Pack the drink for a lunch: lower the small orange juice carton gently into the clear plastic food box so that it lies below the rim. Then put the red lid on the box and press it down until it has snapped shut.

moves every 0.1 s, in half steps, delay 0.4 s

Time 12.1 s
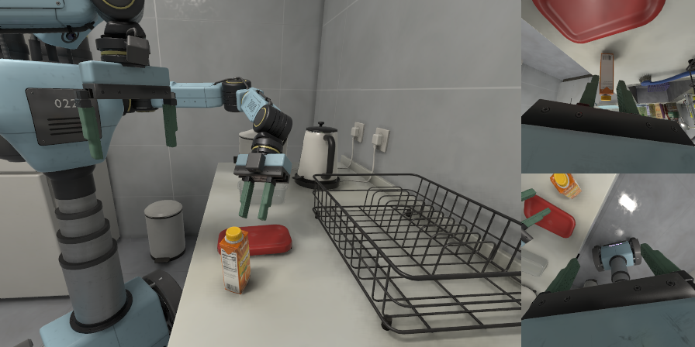C518 R450526351499600500436500423110e381482324 L498562364483581444586484452032e481501464

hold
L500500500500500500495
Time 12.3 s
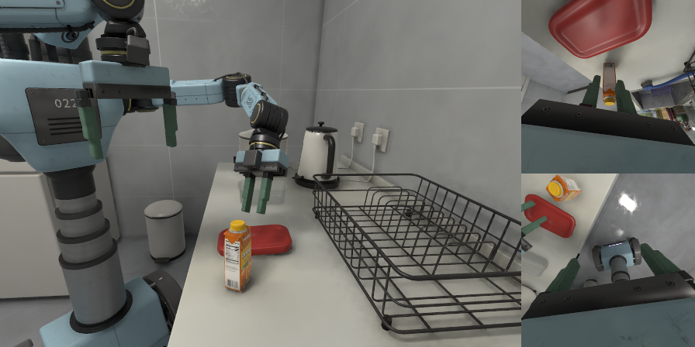C518 R450525351500600500436500423110e381482324 L498562368486585449583482447023e481499465

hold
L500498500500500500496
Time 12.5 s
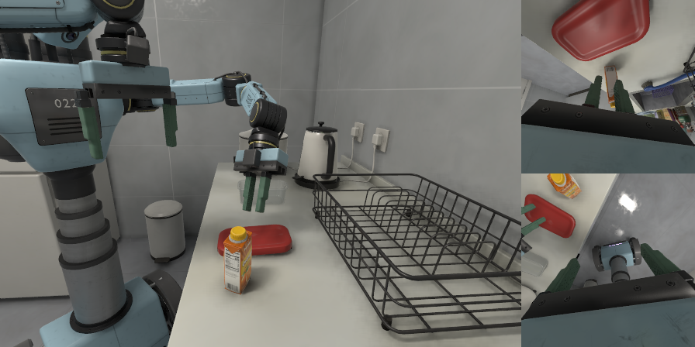C518 R450526351499600500436500423110e381482324 L498562368487585449583482447018e481499465

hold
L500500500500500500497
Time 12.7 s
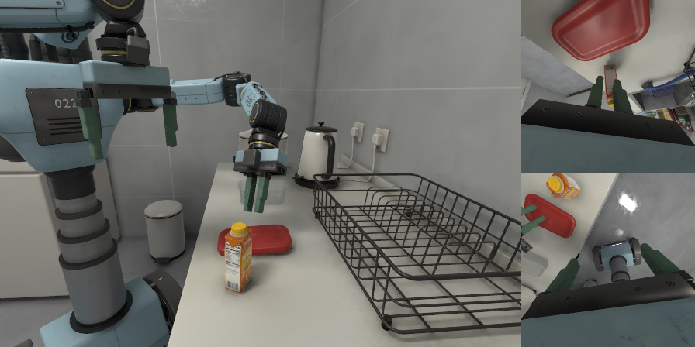C518 R450526351500600500436500423110e381482324 L497562368487585449583481447013e481499465

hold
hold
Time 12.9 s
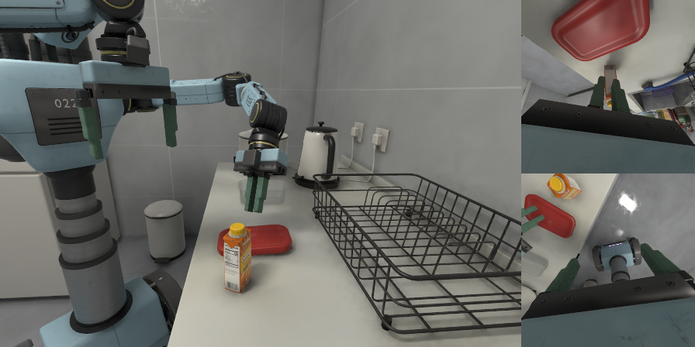C518 R450526351500600500436500423110e381482324 L498562368487585449583482447008e481499465

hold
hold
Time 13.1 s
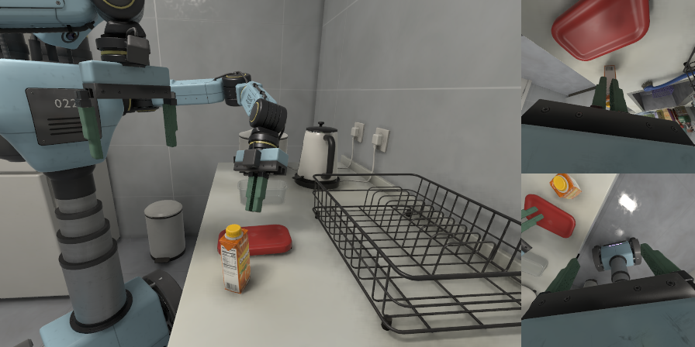C518 R450526351500600500436500423110e381482324 L497562368487585449583481447001e481499465

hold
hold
